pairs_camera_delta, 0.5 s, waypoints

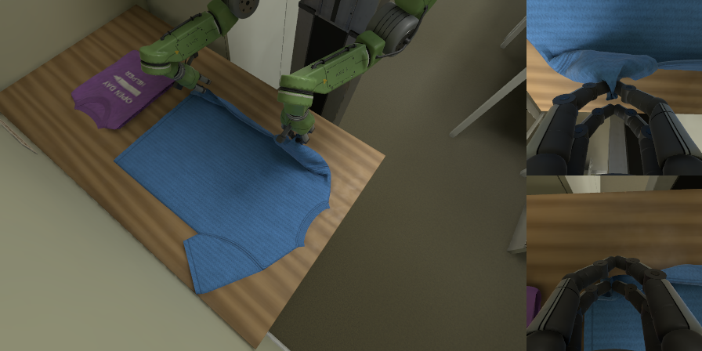R -226 -345 1000, 34 -5 94, 78 57 -25, 0, tips 18 -3 147, 18 6 148, -18 4 145, -18 -12 145. L 111 -135 841, 14 22 96, -79 -57 25, 0, tips 18 4 147, 18 -11 146, -18 -5 148, -18 5 148. Base. Camera 1576, 1 -41 -91

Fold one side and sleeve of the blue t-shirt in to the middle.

R: position x=-3 y=+4 z=-2 rotation rx=+2.2 ry=+1.5 rz=-0.7 thumb thumb_x=+0 thumb_y=+31 thumb_z=-22 index index_x=+0 index_y=-46 index_z=-37 middle middle_x=+0 middle_y=-39 middle_z=-30 ring ring_x=+0 ring_y=+40 ring_z=-27 | L: position x=-10 y=+12 z=-6 rotation rx=+1.7 ry=+1.8 rz=+0.9 thumb thumb_x=+0 thumb_y=-16 thumb_z=-9 index index_x=+0 index_y=+21 index_z=-10 middle middle_x=+0 middle_y=+24 middle_z=-14 ring ring_x=+0 ring_y=-23 ring_z=-13 | base forward=+0 left=+0 turn_left=+0.0
